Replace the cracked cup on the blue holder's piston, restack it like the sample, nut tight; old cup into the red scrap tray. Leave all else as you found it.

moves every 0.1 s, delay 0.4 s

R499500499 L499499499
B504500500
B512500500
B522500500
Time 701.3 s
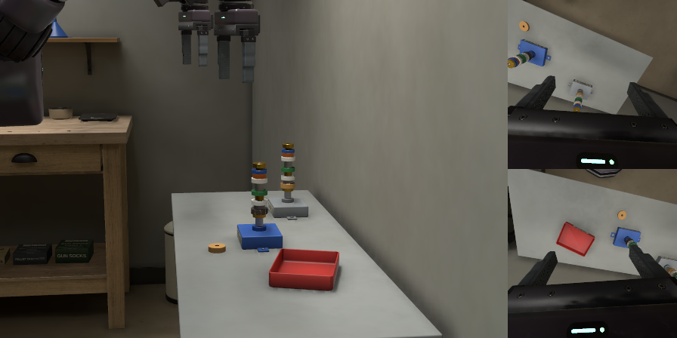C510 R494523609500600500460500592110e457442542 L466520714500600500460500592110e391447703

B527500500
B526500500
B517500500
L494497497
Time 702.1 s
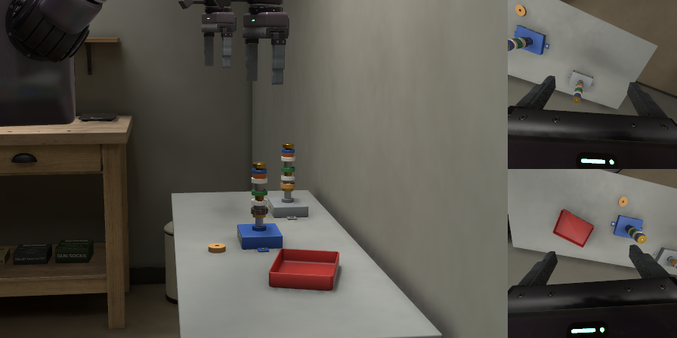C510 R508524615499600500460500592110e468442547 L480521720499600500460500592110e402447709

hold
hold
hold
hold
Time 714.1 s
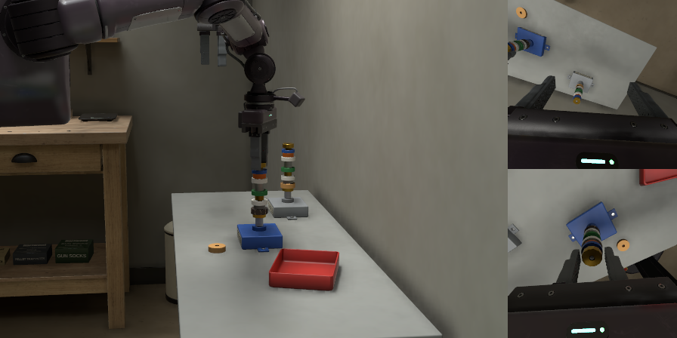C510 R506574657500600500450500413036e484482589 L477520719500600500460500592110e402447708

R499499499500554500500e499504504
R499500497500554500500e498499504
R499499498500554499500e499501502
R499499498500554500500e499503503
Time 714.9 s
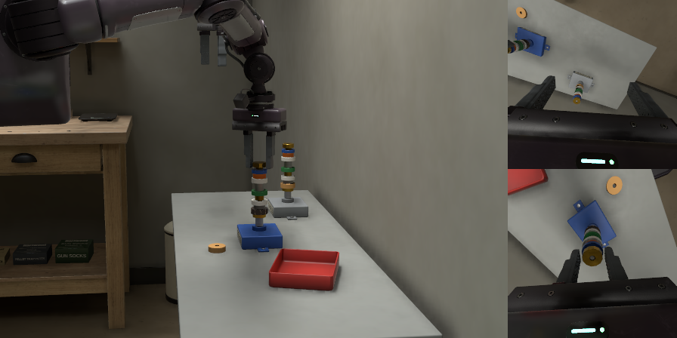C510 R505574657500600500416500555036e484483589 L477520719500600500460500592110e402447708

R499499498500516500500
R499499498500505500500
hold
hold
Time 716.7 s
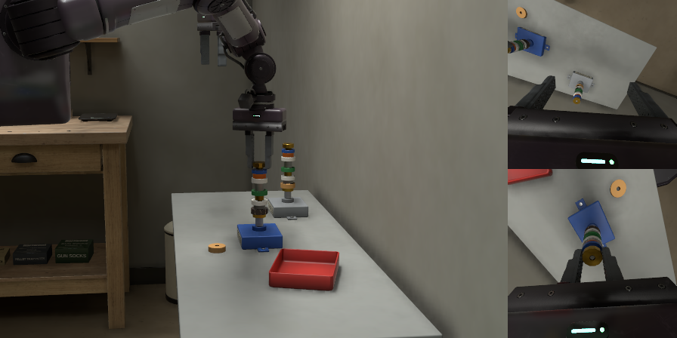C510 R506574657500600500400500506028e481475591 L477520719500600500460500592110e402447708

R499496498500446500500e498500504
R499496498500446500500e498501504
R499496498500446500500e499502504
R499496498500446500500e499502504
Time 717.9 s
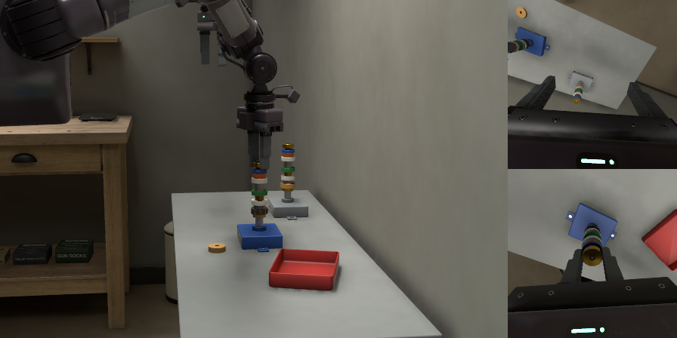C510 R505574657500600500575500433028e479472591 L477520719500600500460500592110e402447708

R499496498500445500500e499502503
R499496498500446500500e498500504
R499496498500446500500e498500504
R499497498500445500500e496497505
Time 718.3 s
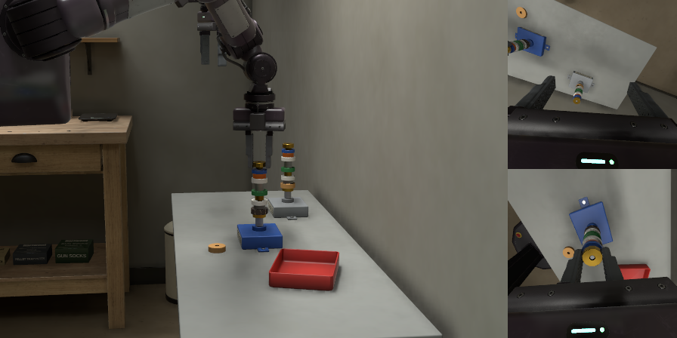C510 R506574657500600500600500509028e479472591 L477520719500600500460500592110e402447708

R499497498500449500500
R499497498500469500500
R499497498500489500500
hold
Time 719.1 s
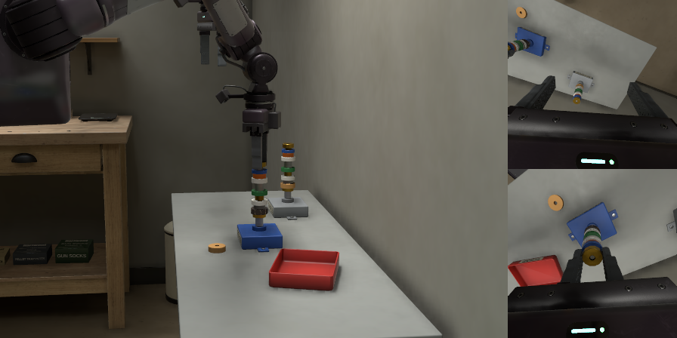C510 R506574657500600500526500596028e477469592 L477520720500600500460500592110e402447708

R499499498500503500500
R499499498500523500500
R499500498500543500500
R498500498500552500500
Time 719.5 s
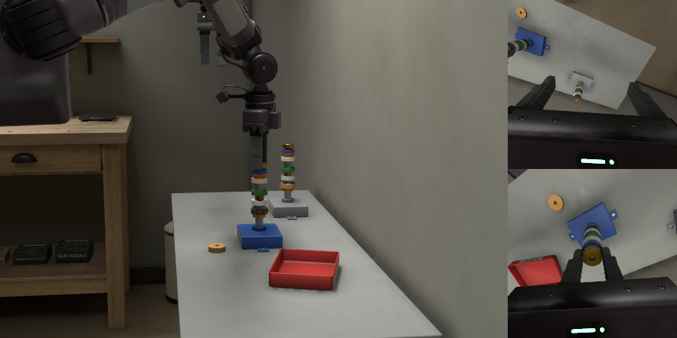C510 R506574657500600500527500596028e477469592 L477520719500600500460500592110e402447708

R499500498500553500500
R499500498500553500500
R499499498500554500500
R499499498500554500500
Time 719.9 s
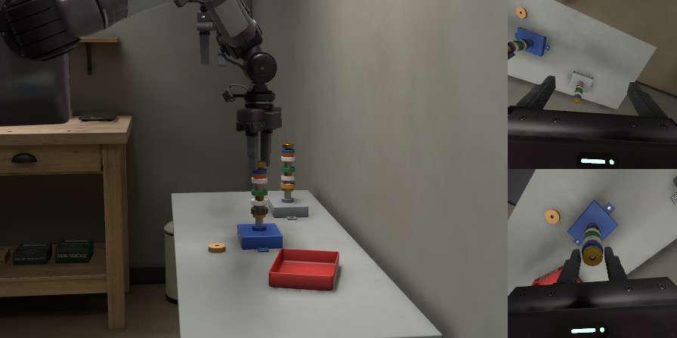C510 R505574657500600500572500569035e480473591 L477520719500600500460500592110e402447708

R499500498500554500500
R499499498500554500500e502510501
R499499498500553500500e500505502
R499499499500553500500e499503503
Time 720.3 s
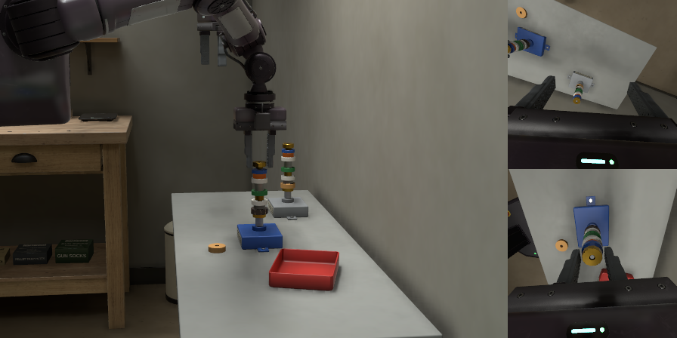C510 R506574657500600500600500495035e483480589 L477520719500600500460500592110e402447708

R499500499500554500500e498501504
R499499499500554499500e498500504
R499499498500554499500e499502503
R499499498500554500500e499502503
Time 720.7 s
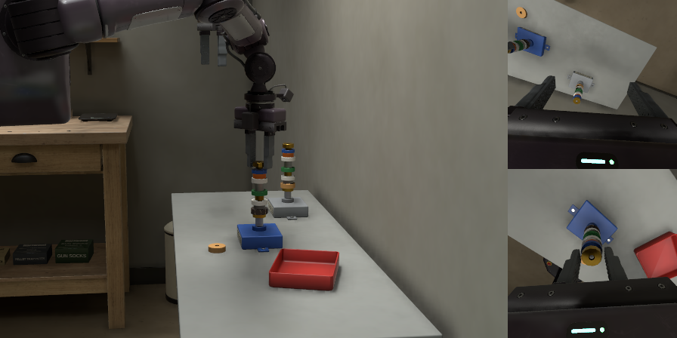C510 R506574657499600500565500424035e484482589 L477521719500600500460500592110e402447708

R499500498500553500500e499502503
R499499498500553500500e499502503
R498499498500554500500e499502503
R499499499500554500500e499502502
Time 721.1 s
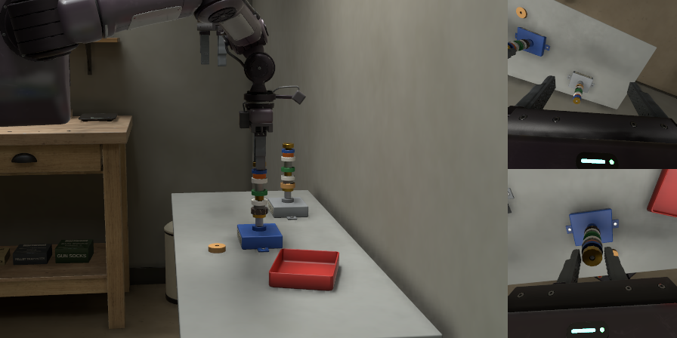C510 R506574657500600500489500401035e483482589 L477520719500600500460500592110e402447708

R499499499500554500500e499502502
R499500498500554500500e499502503
R499499498500554500500e499502503
R499499498500554500500e499502503
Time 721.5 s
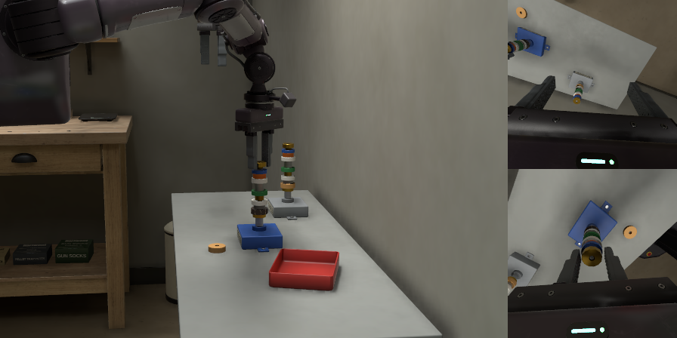C510 R506574657500600500420500440035e484482589 L477520719500600500460500592110e402447708

R499499498500554500500e498500504
R499499498500554500500e498501505
R499499499500553500500e499503503
R499500499500554500500
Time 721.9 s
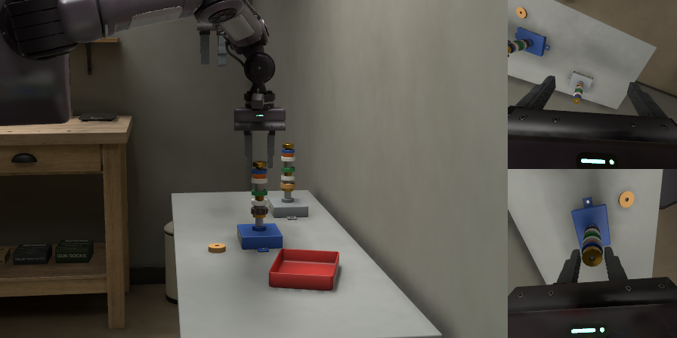C510 R505574657500600500401500517035e484482589 L477520719500600500460500592110e402447708

R499500498500551500464
R500500497500534500500e501507500
R499499498500516500500
hold
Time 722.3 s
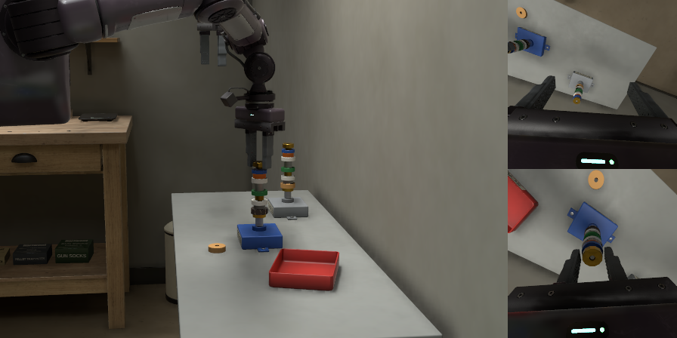C510 R505574657500600500445500584035e484483589 L477520719500600500460500592110e402447708

R499498498500501499500
hold
hold
hold
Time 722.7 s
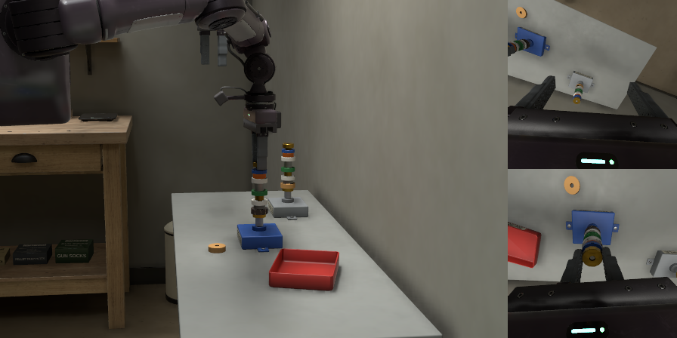C510 R506574657500600500475500597029e484485588 L477521720500600500460500592110e402447708

R499498498500496500500
R499498498500477500500
R499497498500457500500
R499496498500448500500e494486506
R499496498500446500500
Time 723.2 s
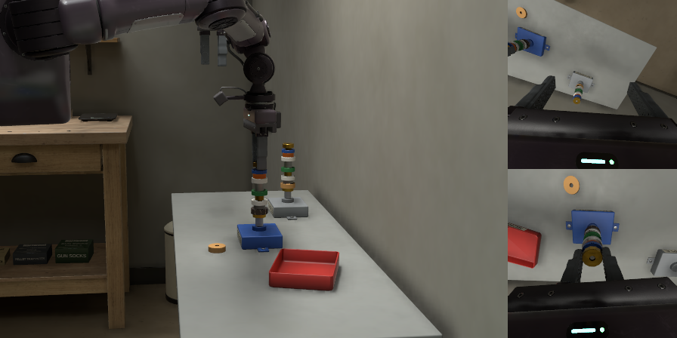C510 R506574657500600500475500597029e484485588 L477520719500600500460500592110e402447708

R499496498500445500500
R499496498500446500500
R499496498500446500500e492486508
R499496498500446500500e491485508
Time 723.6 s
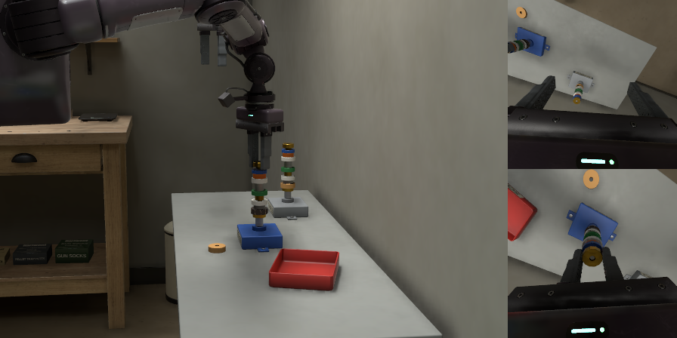C510 R506574657500600500422500563029e483480589 L477521719500600500460500592110e402447708

R499496498500446500500e493491507
R499496498500446500500e497498504
R499496498500445500500e498500504
R499496498500445500500e498500504
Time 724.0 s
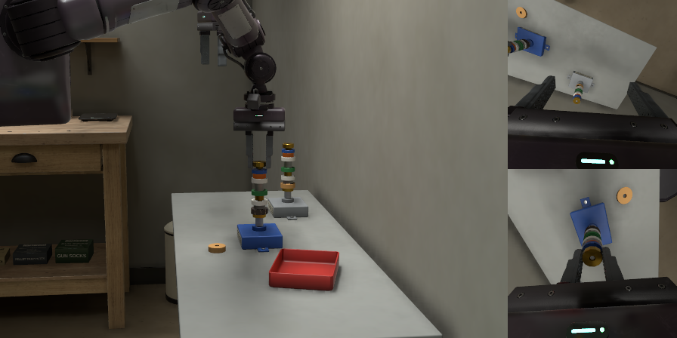C510 R506574657500600500401500485029e480474591 L477520719500600500460500592110e402447708

R499496498500446500500e498501504
R499496498500446500500e499503503
R499496498500446500500e499502503
R499496498500446500500e498500504
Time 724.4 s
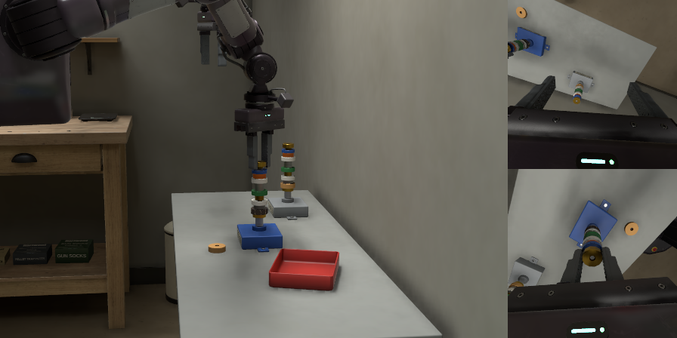C510 R506574657500600500444500417029e479472591 L477520719500600500460500592110e402447708

R499496498500446500500e498501505
R499496498500445500500e499502503
R499496498500445500500e499502504
R499496498500446500500e498501504
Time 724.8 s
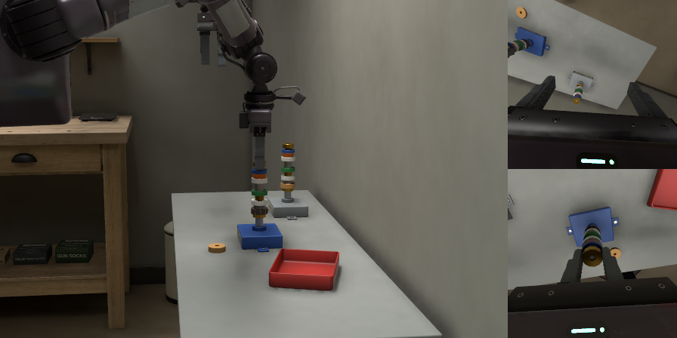C510 R506574657500600500522500402029e479472591 L477520720500600500460500592110e401447708

R499496498500446500500e498501504
R499496498500446500500e498501504
R499496498500446500500e499501503
R499496498500445500500e499501503
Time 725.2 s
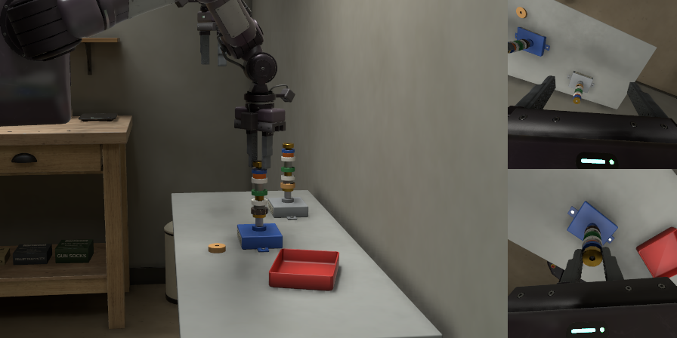C510 R506574657500600500587500450029e479472591 L477520720500600500460500592110e401447708

R499496498500445500500e499502503
R499496498500446500500e498501503
R499496498500446500500e497498504
R499496498500449500500
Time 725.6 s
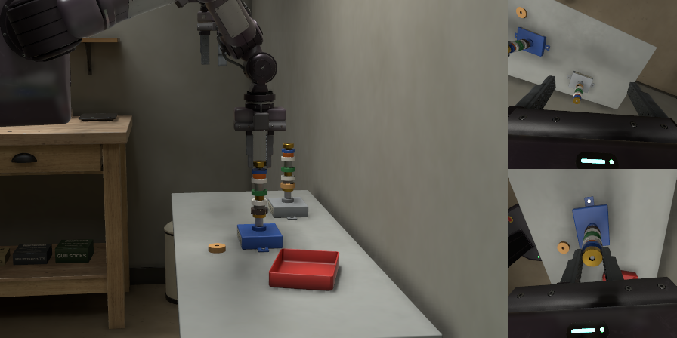C510 R506574657500600500596500529029e479472591 L477520719500600500460500592110e401447708

R499496498500468500500
hold
hold
R499496498500500500500
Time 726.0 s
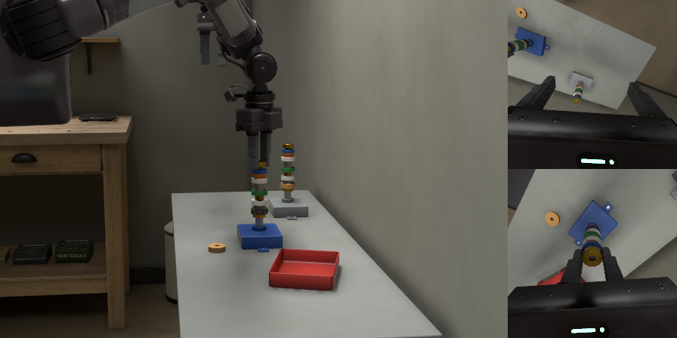C510 R506574657500600500544500590029e478470592 L477520719500600500460500592110e401447708

R499496498500500500510 L498499497500501500500
R499497498500500500507 L498502495500505499500
R499498498 L499506492500510497496
L498510490500516496500
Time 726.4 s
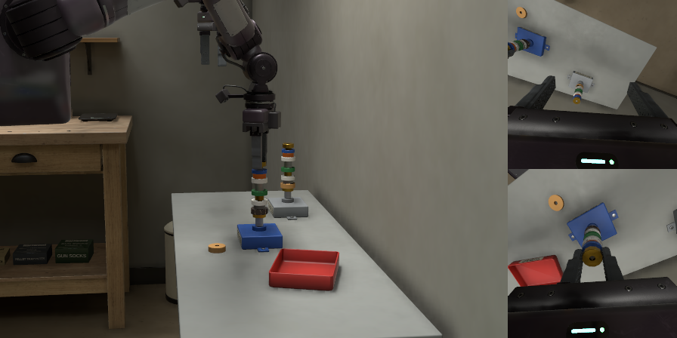C510 R506574657500600500527500596029e478470592 L477520720500600500460500592110e402447708

R499499497500504500500 L498513488500520495493
R499501498500522500500 L499514487501522495500
R499501498500542500500 L499514486501522495500
R499500498500552500500 L499514486501522495500
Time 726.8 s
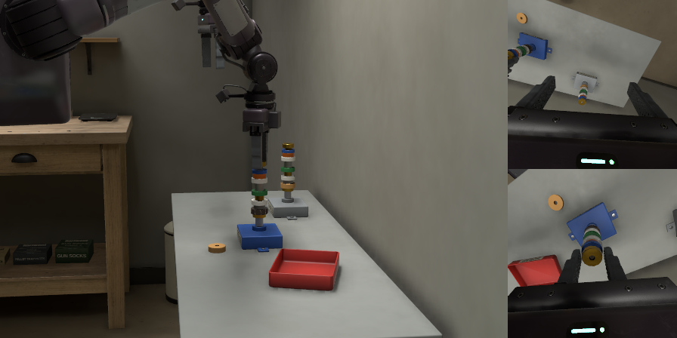C510 R506573657500600500527500596036e478469592 L477523717503600499474501597107e399448711

R499500498500554500500 L499514487501521495495e495510510
R498500498500554500500 L498513487502521495500e496513511
R499499498500554500500 L498513486502522495497e497517513
R499499498500553500500 L498513486503522495500e497516512
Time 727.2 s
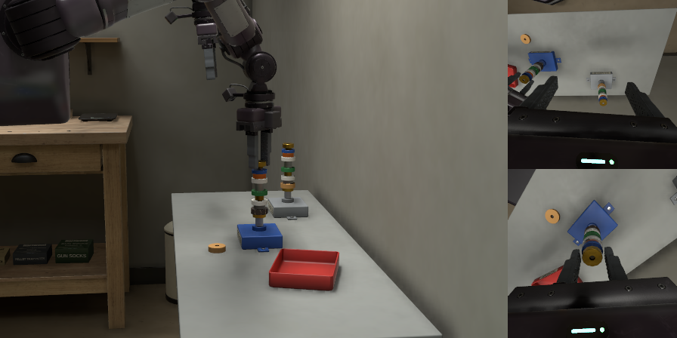C510 R506573657500600500572500569036e480474591 L477530712510599498508501600103e394451716

R499499498500553500500 L498514487503521495497e498516511
R499500498500554500500e501509502 L498514487503521495500e497514509
R499500498500554500500e499504503 L499513487504521494500e498513508
R499499499500554499500e499502503 L499513487504521494500
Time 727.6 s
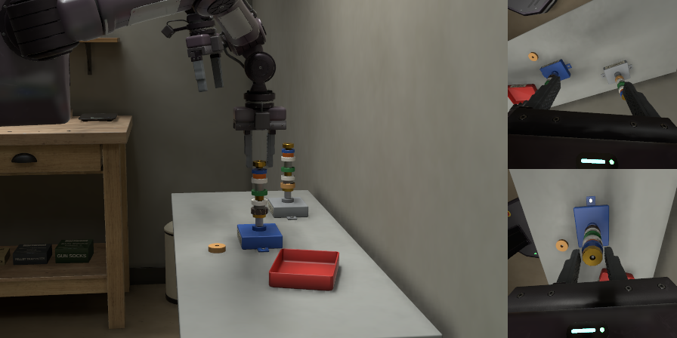C510 R505573657500600500600500495036e483480589 L476536707517598497540496592095e391457721

R499499499500554499500e499502503 L498513486504521494495e499511506
R499499498500554500500e499501503 L498514487505521495500e499511505
R499499498500553500500e499503503 L499514487506521495497e500509504
R499499499500553500500e499501503 L499513487506521494500e500513506
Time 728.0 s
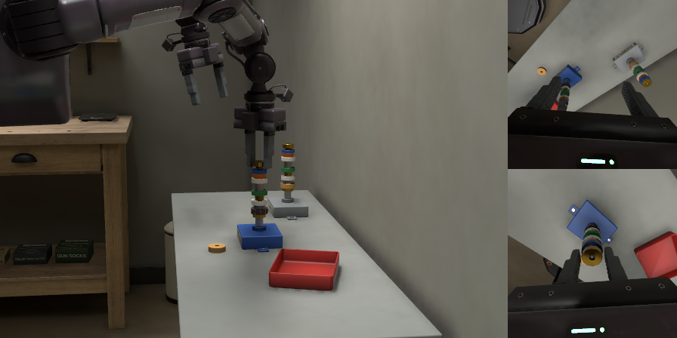C510 R506573657500600500564500424036e483482589 L476543702524597496566487574092e388462725

R499499498500554500500e499501503 L498513486506521494497e499514507
R499499498500554500500e499502503 L498514487506521494500
R499500498500554500500e499502503 L498513487506521494500
R499499499500554500500e499502502 L499513487507520494500
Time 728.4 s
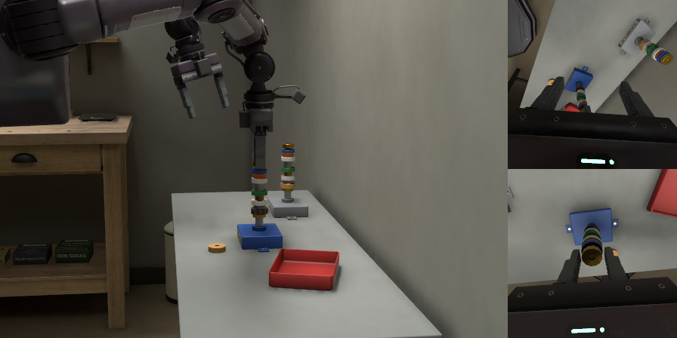C510 R506573657500600500489500401036e483482589 L476549696531595495584475547084e387467728

R499499499500554500500e499503503 L499514486508520494496
R499500498500554500500e499501503 L498514486508520494500e503512503
R499499498500554500500e499500503 L498513487508519494500e501515505
R499499499500554500500e499501502 L498513488508519494500
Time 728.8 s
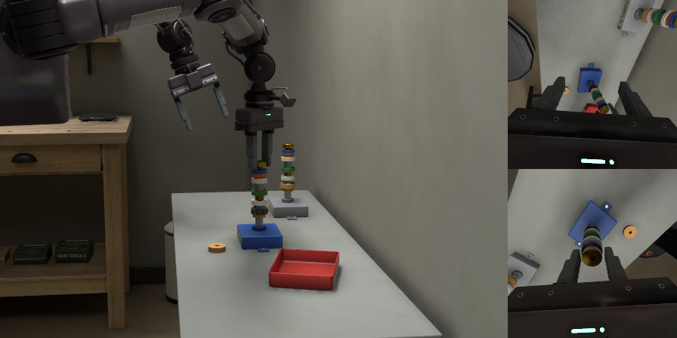C510 R505573657500600500420500440036e484482589 L476555691537593493592464516081e386471729

R499499499500553500500e499502503 L498513488509520494495e503510502
R499499498500553500500e499502503 L499513487509520493500
R499499498500554500500e499503504 L499513486509519493500
R499499498500554500500 L498513487510519494500e503513503
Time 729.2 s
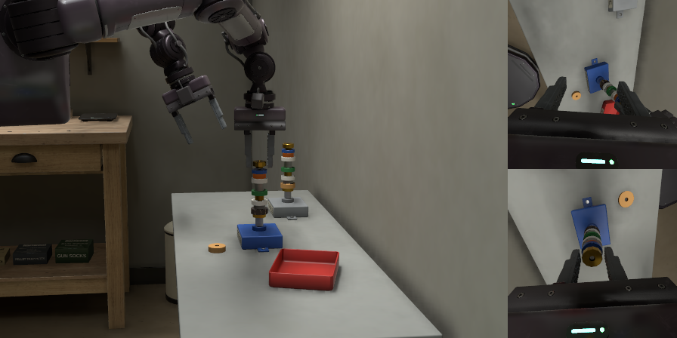C510 R505573657500600500402500517036e484482589 L475562686543590492588456483077e386475731

R499500498500551500464 L498514487511519494496e504517503
R500500498500534500500 L499514487511518493500
R499500498500516500500 L499513486511518493500
L498513486511519493500e505512501
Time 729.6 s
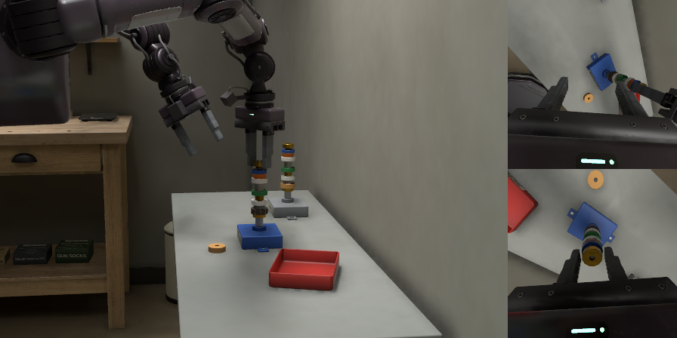C510 R505573657500600500445500583036e484483588 L475568681549587491574453452072e387480732

R499499498 L498513487511519493496e502515502
L498513488512518493500e504515501
L498513487512517493500e502518501
L499513486512517493500e505518501
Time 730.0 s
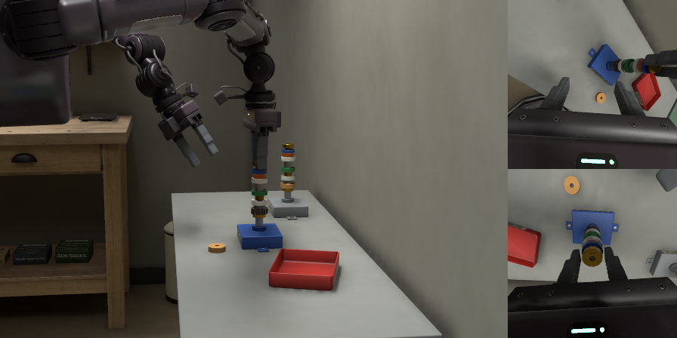C510 R505574657500600500475500597029e485486588 L475574675555583491552457426068e389485732

R500499498500496500500 L499513487513517493495e504515499
R500498498500477500500 L499513488513517493500e504515500
R500498498500457499500 L498513488513517493500e501518500
R499497498500448500500e495486505 L498513487514517493500e503520499
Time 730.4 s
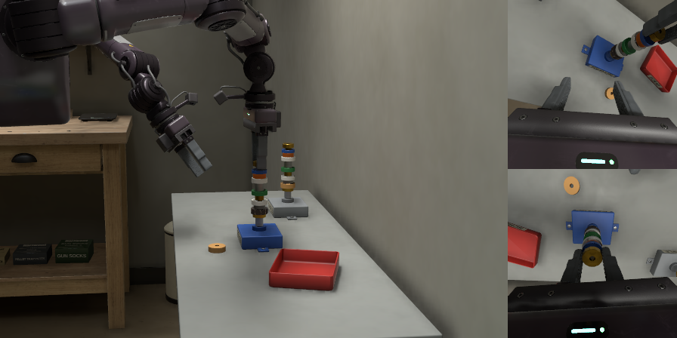C510 R505574657500600500475500597029e484486588 L474581670561578490526468409064e390492733

R499496498500446500500 L498512487514516493497e501520499
R499496498500445500500 L499510489512513494500e502516499
R499496498500446500500 L498508492509510495500e502512498
R499496499500446500500 L498504495e501506499
